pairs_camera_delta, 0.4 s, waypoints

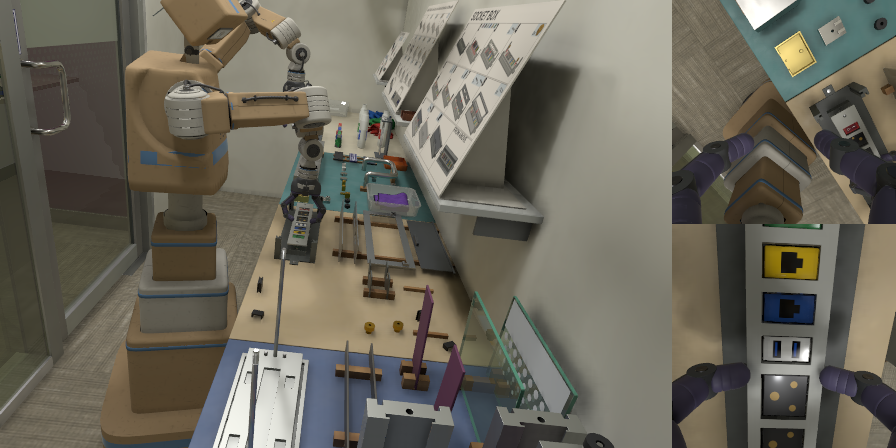R -107 -5 1435, -14 93 34, -99 -13 -4, 47, tips 0 -31 131, 0 32 132. L -151 -343 1582, -12 91 40, 85 30 -43, 45, tips 0 31 146, 0 -31 146. Base. Camera 627, 12 -91 -40

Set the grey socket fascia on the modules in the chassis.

R: position x=-1 y=+1 z=+0 rotation rx=+0.0 ry=+0.0 rz=-0.1 grip=-15 thumb thumb_x=+0 thumb_y=+18 thumb_z=-9 index index_x=+0 index_y=-27 index_z=-12 | L: position x=+0 y=+0 z=+0 grip=-1 thumb thumb_x=+0 thumb_y=+0 thumb_z=+0 index index_x=+0 index_y=+0 index_z=+0
